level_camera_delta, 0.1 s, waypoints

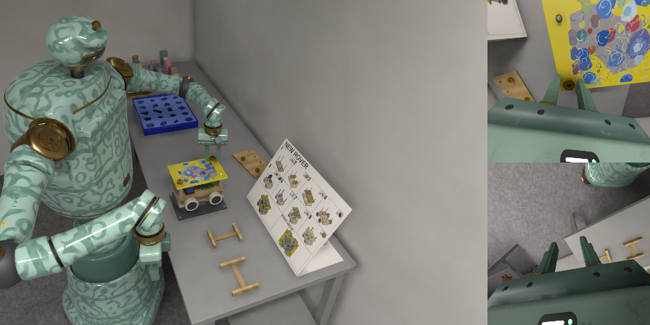R -183 786 585, 1 100 0, -15 0 99, 42. L -73 834 1151, 0 100 0, -100 0 -6, 30. Base. Camera 1008, 4 59 80, 100 -6 0

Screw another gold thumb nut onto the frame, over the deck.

R500501501501498500500 L499499500500427500500 B500500500
